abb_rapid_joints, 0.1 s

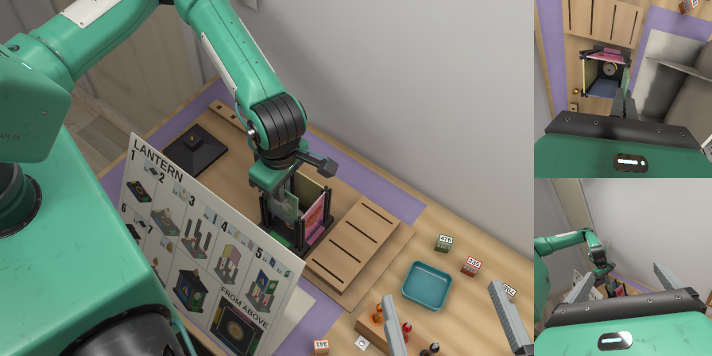R joints -3 44 43 133 -58 71 -29, 394 -330 472, 47 88 -7, 88 -47 1, 110. L joints 89 24 -99 121 -96 81 23, 420 26 199, -1 -1 -100, -96 -27 1, 2. Torso joints 693. Camera 145 -396 1035, 28 47 -84, 82 -57 -5
T_ROB_R: MoveAbsJ [-3.3,44.0,43.2,133.2,-58.4,71.4,-29.4], vmax, fine, tool0;
T_ROB_R: g_MoveTo 110.0;
T_ROB_L: MoveAbsJ [88.7,24.1,-99.3,120.6,-95.9,81.4,22.9], vmax, fine, tool0;
T_ROB_L: g_MoveTo 2.1;
Set_torso [692.8];

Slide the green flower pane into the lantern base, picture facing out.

T_ROB_R: MoveAbsJ [-3.5,43.7,43.2,133.3,-58.5,71.6,-29.7], vmax, fine, tool0;
T_ROB_L: MoveAbsJ [85.7,23.7,-102.2,119.6,-100.7,79.0,23.2], vmax, fine, tool0;
T_ROB_L: g_MoveTo 0.1;
Set_torso [694.7];
